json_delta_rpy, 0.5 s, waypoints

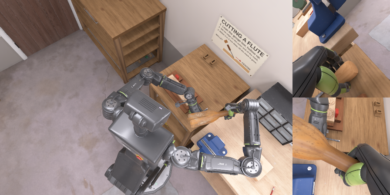R 427 -324 1074, -38 -19 -90, 64 66 -41, 0, tips 14 49 119, 21 44 123, 3 45 123, -12 47 122, -28 48 108. L 392 -157 874, 4 -4 -100, 42 91 -1, 37, tips 15 -18 124, 21 -72 125, 4 -69 125, -12 -67 121, -28 -70 109. Base. Camera -173 -203 2278, 33 26 -91, 59 -81 -2

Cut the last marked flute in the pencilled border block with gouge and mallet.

{"right": {"position": {"x": -0.3, "y": 0.6, "z": 1.9}, "rotation": {"roll": 1.1, "pitch": 0.9, "yaw": 0.0}, "thumb": {"thumb_x": 9.1, "thumb_y": 29.9, "thumb_z": -18.1}, "index": {"index_x": -4.1, "index_y": -31.5, "index_z": -23.2}, "middle": {"middle_x": 1.9, "middle_y": -9.3, "middle_z": -6.4}, "little": {"little_x": 1.0, "little_y": -0.4, "little_z": -0.5}}, "left": {"position": {"x": -0.3, "y": 0.0, "z": -0.2}, "grip": 0.18, "thumb": {"thumb_x": 3.7, "thumb_y": -39.9, "thumb_z": -13.8}, "index": {"index_x": -1.0, "index_y": 23.4, "index_z": -7.2}, "middle": {"middle_x": -0.2, "middle_y": 10.9, "middle_z": -4.3}, "ring": {"ring_x": -0.1, "ring_y": 6.7, "ring_z": -1.8}, "little": {"little_x": 0.1, "little_y": 3.4, "little_z": 0.1}}, "base": {"forward": 0.2, "left": 0.1, "turn_left": 0.0}}
